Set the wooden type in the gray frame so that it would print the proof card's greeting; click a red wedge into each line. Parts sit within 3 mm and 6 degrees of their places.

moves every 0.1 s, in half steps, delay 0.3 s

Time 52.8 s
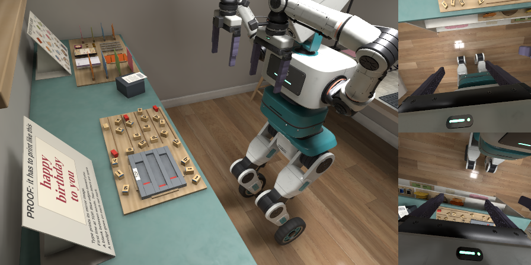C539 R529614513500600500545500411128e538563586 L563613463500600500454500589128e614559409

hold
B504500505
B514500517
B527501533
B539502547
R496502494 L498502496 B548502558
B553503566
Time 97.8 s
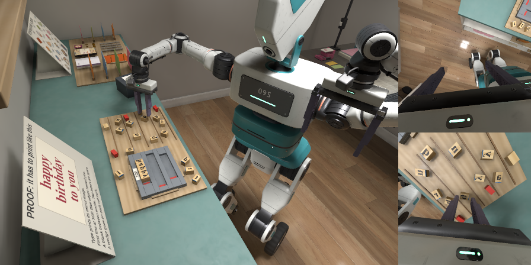C539 R444682505500600500409500541038e482622570 L592613385500600500423500564128e657581375

R500516498
R500532498500500500462
R500524500
hold
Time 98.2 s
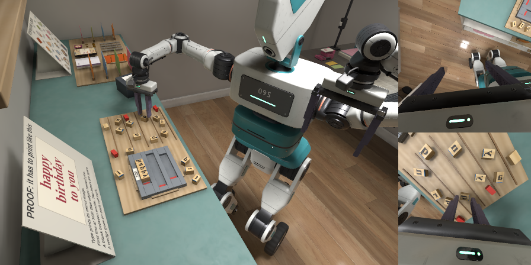C539 R445683505500600500409500541038e482621570 L592613385500600500423500564128e657581375

hold
hold
hold
R500498500
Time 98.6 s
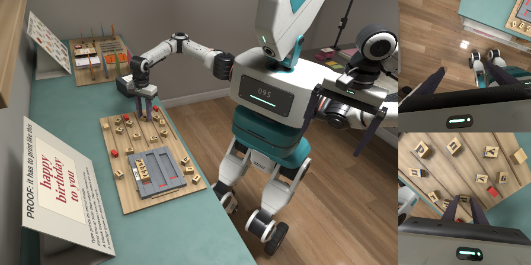C539 R445688505500600500409500541038e482621570 L592613385500600500423500564128e657581375

R500484500
R500468498500502500500
R502452492500510500500
R505444480500520500500
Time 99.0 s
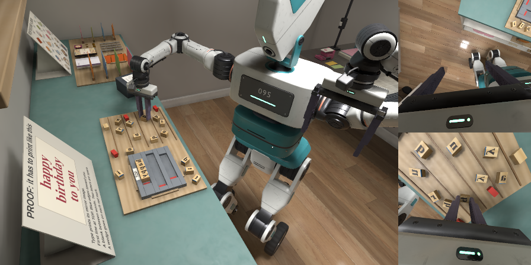C539 R445688505500600500409500540029e482621570 L592613385500600500423500564128e657581375

R512454457500544500500
R517472435500566500500
R520488419500582498500
R521498413500590498500
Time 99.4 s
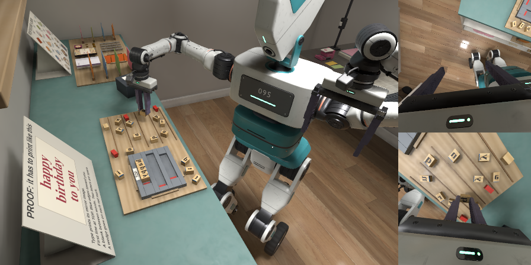C539 R445677502500600500414500552029e480621569 L592613385500600500423500564128e657581375

R523500411500594500500
R523500409500594502500e458492430
R523500409498594500500e462486424
R523500409498594500500
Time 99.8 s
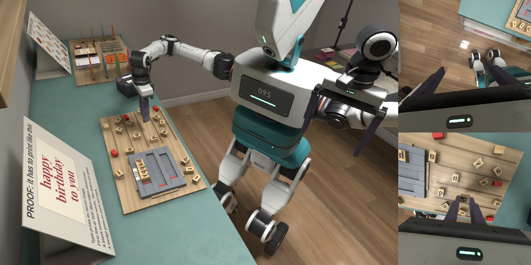C539 R450674484500600501461500592029e470620557 L592613385500600500423500564128e657581375

R523500411500594500500
R523500411500594500500
R523502411498592500500
R522504417498588502500
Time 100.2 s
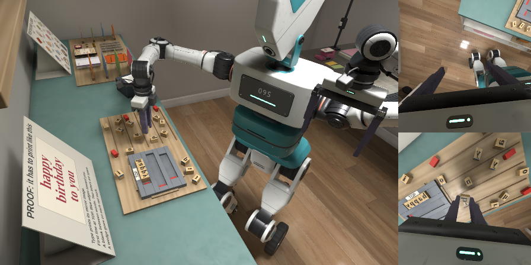C539 R454674464500600500530500595029e460618540 L592613385500600500423500564128e657581375

R517508433498570500500
R512512453500550500500e496492456
R505512474500528500500e499492478
R501508490498510500500e500502494 Le502494504
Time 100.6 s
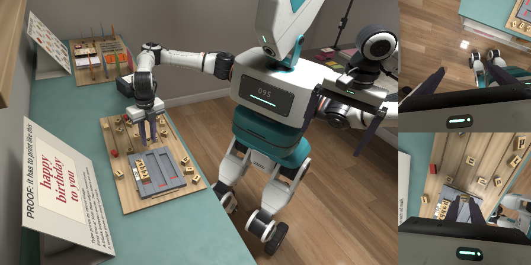C539 R459675445500600500583500556029e455617521 L592613385500600500423500564128e657581375

R500510500498502500500
R500512502
R500510500
hold
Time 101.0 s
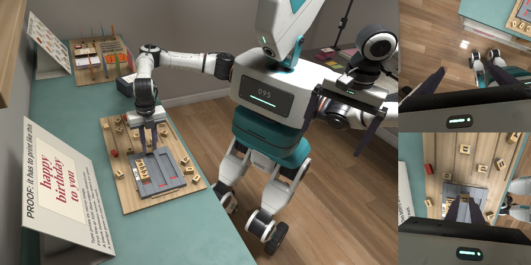C539 R460677440500600500591500541029e454616515 L592613385500600500423500564128e657581375

hold
hold
R500512498
R502522498
R502526498
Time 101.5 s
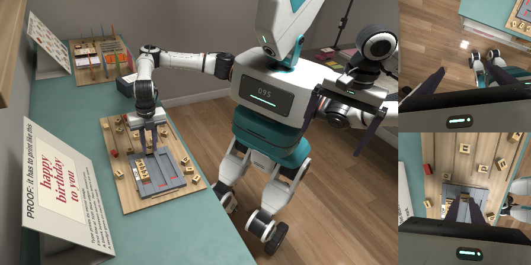C539 R460679440500600500591500540029e454617515 L592613385500600500423500564128e657581375

R500522500
R498518500500502500500
R500514502
R500508504
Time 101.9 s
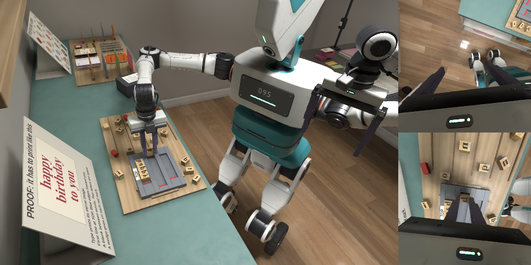C539 R460683440500600500591500541029e454618515 L592613385500600500423500564128e657581375

R498504504500500500510
R498500502500500500509
hold
R500500500
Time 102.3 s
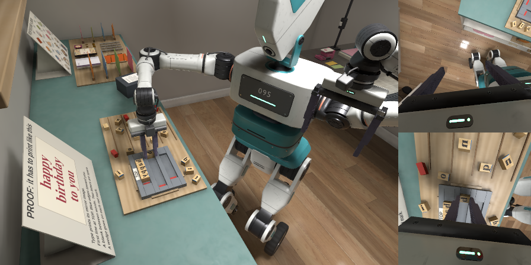C539 R460686440500600500592500540029e454619515 L592613385500600500423500564128e657581375

hold
hold
hold
hold
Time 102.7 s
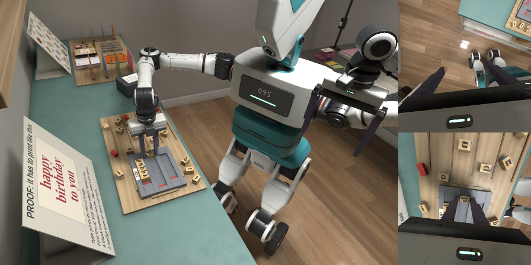C539 R460686441500600500592500540038e454619516 L592613385500600500423500564128e657581375

hold
R500490500
R500480500500498500500
R496472496500490500500
R490470491500480500500
R479474479500456500500
R470484468500434500503
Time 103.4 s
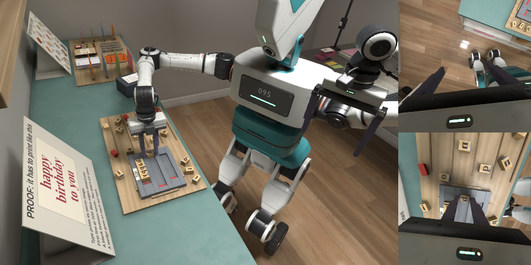C539 R460684441500600500592500540038e454619516 L592613385500600500423500564128e657581375

R464494462500418500500
R460498460500410500500
R458500458500408502500e502496454
R458500456498406502503e504492456
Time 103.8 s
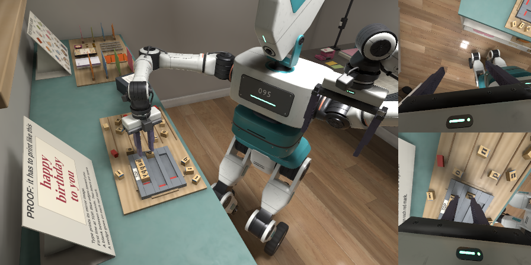C539 R456678437500600500574500567038e454617511 L592613385500600500423500564128e657581375

R458500456498406502500
R458500458498408502500
R458502458500408502500
R462504460500412502500
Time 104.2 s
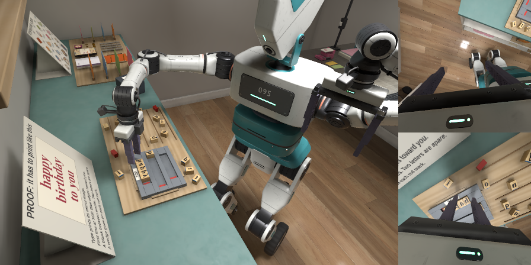C539 R448678429501600501524499597042e454616502 L592613385500600500423500564128e658580375

R470510468498430500500
R477516479498450500500
R487516487498472502500
R494512494
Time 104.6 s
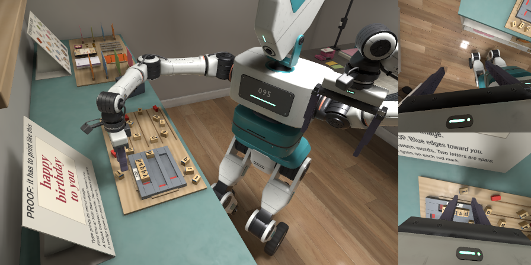C539 R438679418500600501449500586042e457617490 L592613385500600500423500564128e657580375

R500512498
R500514500
hold
R500502500500500500500
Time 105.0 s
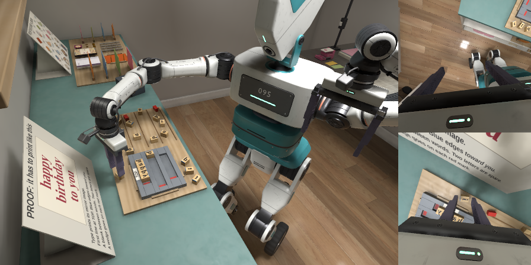C539 R435682415500600500430500571042e458618487 L592613385500600500423500564128e657580375

hold
hold
R500516500
R500530500500500500460
R500524500500500500460
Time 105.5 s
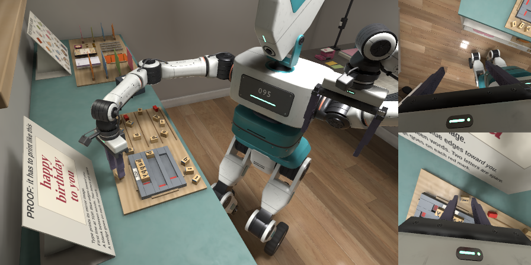C539 R435683415500600500430500571042e458619487 L592613385500600500423500564128e658580375

R500508500500500500460
R500500500
hold
R500500500500500500471
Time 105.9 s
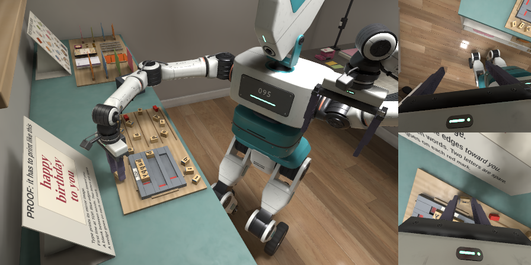C539 R435688415500600500430500571042e457621487 L592613385500600500423500564128e658580375

R500498500
R500486500
R500470500
R506456504500492500500
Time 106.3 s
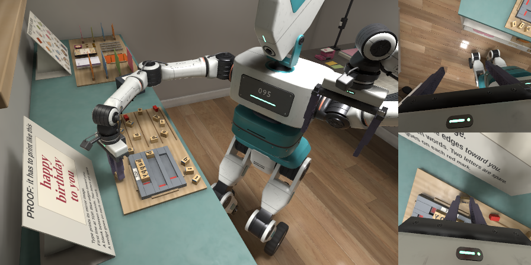C539 R435688415500600500430500571029e457621487 L592613385500600500423500564128e658580375

R515448513500480500500
R535456526500458500500
R552474541502434500500
R564488549502420500500
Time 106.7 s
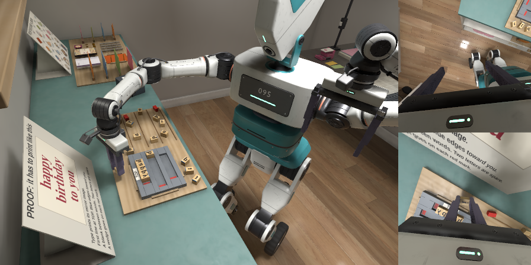C539 R435682416500600500428500569029e457618487 L592613385500600500423500564128e658580375

R569498554502412498500
R571502554502410496500e493498558
R569504552502416496500
R556506541502432498500
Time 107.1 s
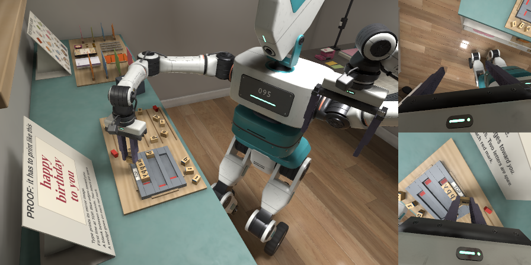C539 R447675425499600500403499523029e455616498 L592613385500600500423500564128e657580375

R539508530500450498500
R521510515500474498500
R508508506502492498500
R502510502502498498500
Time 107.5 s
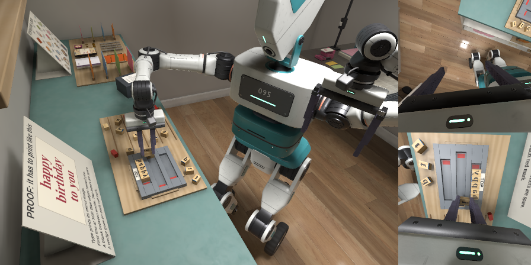C539 R461676434499600500406499467029e454616508 L592613385500600500423500564128e657581375

R500512500
R500508500
hold
R500500500
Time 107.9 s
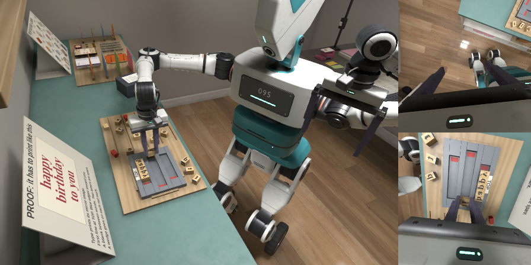C539 R462678436501600500409501460029e454617510 L592613385500600500423500564128e657581375

hold
R500502500
R500512500
R500524500
R498526500
R500522500
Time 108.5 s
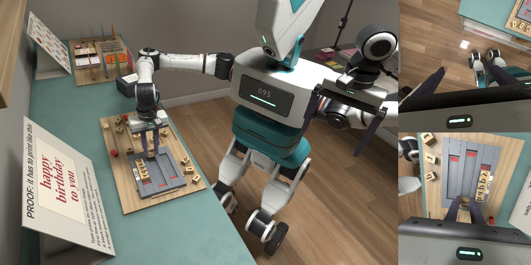C539 R462679436500600500408501460029e454618510 L592613385500600500423500564128e657581375

R500516500
R500514500
R498510502
R498504504500500500510
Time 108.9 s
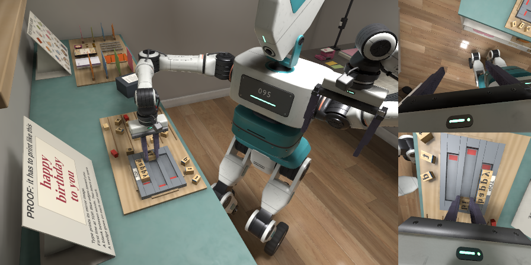C539 R462684436501600500408501460029e454620510 L592613385500600500423500564128e657581375

R498500504500500502509
hold
R500500500500500500500
hold
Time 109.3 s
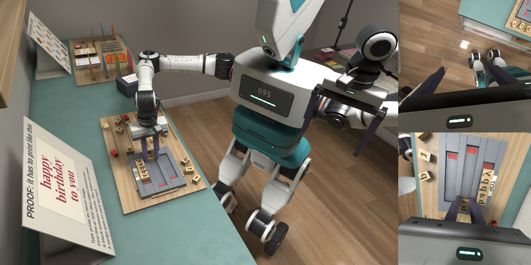C539 R462686436500600500408500460029e454620511 L592613385500600500423500564128e657581375

hold
hold
hold
R500490500
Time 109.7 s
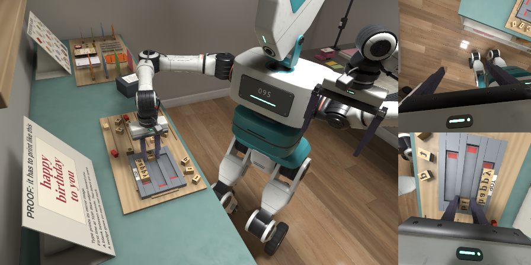C539 R462686436500600500408500460038e454620511 L592613385500600500423500564128e657581375

R500480502500498500500
R501468512500492500500
R503464526500484500500
R503470558500464500500
R505482588500444500500
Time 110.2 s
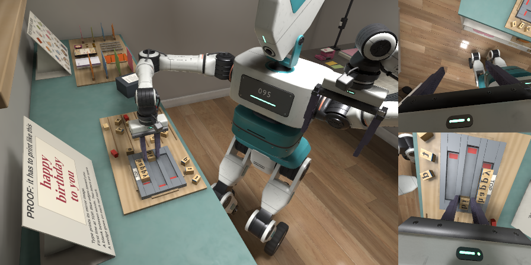C539 R462683437500600500409500458038e454620511 L592613385500600500423500564128e657581375

R508492609500432500500
R510498617502426498503
R510500621502424498500
R508500623502424500500
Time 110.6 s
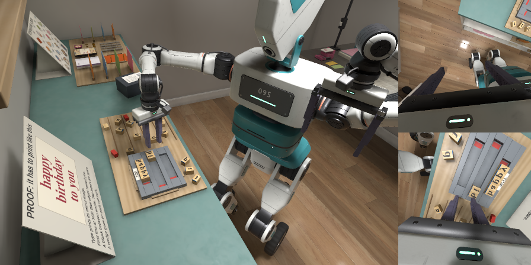C539 R463677452499600499427499432038e455618523 L592613385500600500423500564128e657581375

R510504621502424500500
R510506615502428498500
R507512592502442498500
R505520564502458500500e553506555
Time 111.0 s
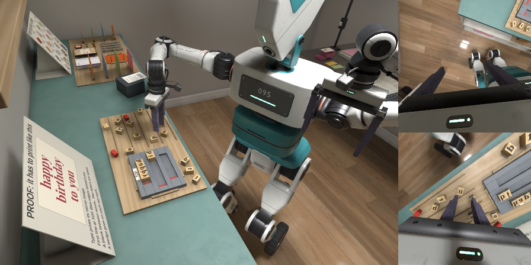C539 R465677478499600499476499403041e465619550 L592613385500600500423500564128e657581375

R502520534502476500500e527506525
R499516514e508502508
R498514504
R498514500
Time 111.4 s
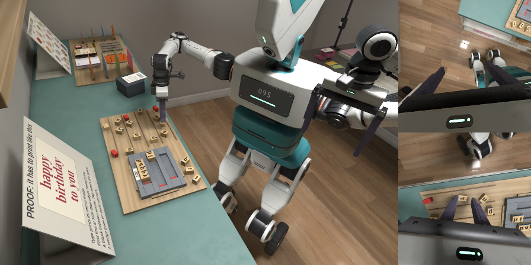C539 R467680495500600499515499401041e480620569 L592613385500600500423500564128e657581375

R500508500
hold
hold
R500518500
